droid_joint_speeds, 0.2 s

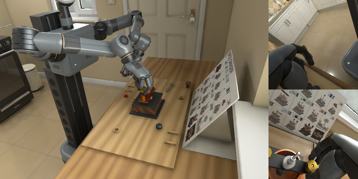R joints 110 67 -105 117 70 -65 89, 611 -128 151, 0 -1 -100, 98 -18 0, 26, tips 14 27 123, 25 68 124, 6 70 125, -13 41 58. L joints 65 86 -63 136 123 -59 -54, 379 118 51, 0 1 -100, 33 94 1, 30, tips 17 -15 108, 27 -78 109, 6 -44 74, -13 -40 66. Torso joints 584. Base. Camera 1004 -777 610, -48 71 -52, 85 53 -7

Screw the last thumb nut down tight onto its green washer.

[0.00, 0.03, -0.01, 0.01, 0.00, 0.01, -0.01, 0.71, 0.005, -0.008, 0.000, 0.000, 0.000, 0.000, 0.000, 0.000, 0.000, 0.000, -0.002, 0.014, 0.01, -0.02, 0.00, 0.00, -0.02, 0.00, 0.03, 0.69, 0.000, 0.000, 0.000, 0.000, 0.000, 0.000, 0.000, 0.000, 0.000, 0.000, 0.000, 0.000, 0.000, 0.000, 0.000, 0.00]
